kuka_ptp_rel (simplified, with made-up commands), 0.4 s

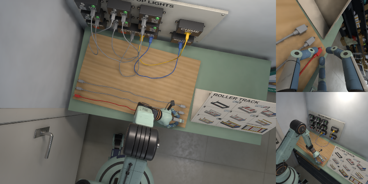R joints 3 33 130 97 -57 49, 324 -230 898, -6 -83 -55, -89 -21 42, 26, tips 0 -21 146, 18 11 147, -18 11 146. Torso joints 270. Base. Camera 347 27 2015, 8 -1 -100, 17 -98 2

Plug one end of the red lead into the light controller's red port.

PTP_REL {A1 0.91, A2 1.51, A3 -0.48, A4 -1.41, A5 0.62, A6 1.05}
GRIP(25.8)
